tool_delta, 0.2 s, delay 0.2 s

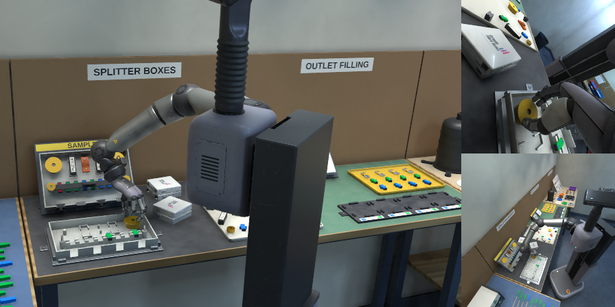R -231 810 1585, 2 100 -5, 86 -4 -50, 33, tips 13 16 104, 20 61 105, 6 62 105, -8 34 55. Base. Camera 857, 2 36 93, 100 -6 0

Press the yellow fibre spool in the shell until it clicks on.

R500499505500500500492t500502500i500497500m500497500r500500501 B500500500
